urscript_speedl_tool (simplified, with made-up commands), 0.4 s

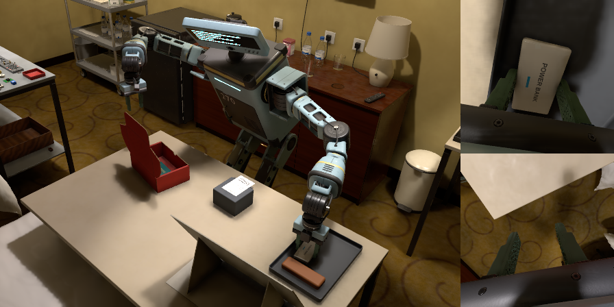R -421 927 1764, -1 100 0, -80 -1 -60, 50. L 295 1092 1037, -1 100 0, 83 0 -56, 55. Base. Camera 1109, 1 56 83, 100 -3 0

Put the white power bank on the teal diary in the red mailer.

right: speedl(in_tool([0.000, 0.000, 0.000, 0.00, 0.00, 0.00]), a=5)
right: rq_move(140)
left: speedl(in_tool([0.001, -0.001, -0.107, 0.01, 0.00, 0.00]), a=5)
left: rq_move(152)
set_base([0.000, 0.000, 0.000])
